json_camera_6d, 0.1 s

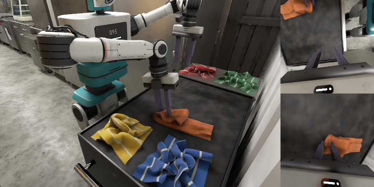R 102 77 642, 18 89 41, 83 8 -55, 27. L 211 -163 784, -6 88 47, -79 -33 52, 57. Base. Camera 1382, 0 -85 -53
{"right": {"position": [0.102, 0.077, 0.642], "rotation": [0.524, -0.443, 0.728, 0.832, 0.082, -0.549], "gripper": 0.027}, "left": {"position": [0.211, -0.163, 0.784], "rotation": [-0.614, 0.339, -0.713, -0.788, -0.327, 0.522], "gripper": 0.057}, "base": [0.000, 0.000, 0.000]}

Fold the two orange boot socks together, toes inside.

{"right": {"position": [0.105, 0.080, 0.642], "rotation": [0.524, -0.442, 0.728, 0.830, 0.071, -0.554], "gripper": 0.022}, "left": {"position": [0.211, -0.163, 0.784], "rotation": [-0.614, 0.339, -0.713, -0.788, -0.328, 0.522], "gripper": 0.057}, "base": [0.000, 0.000, 0.000]}
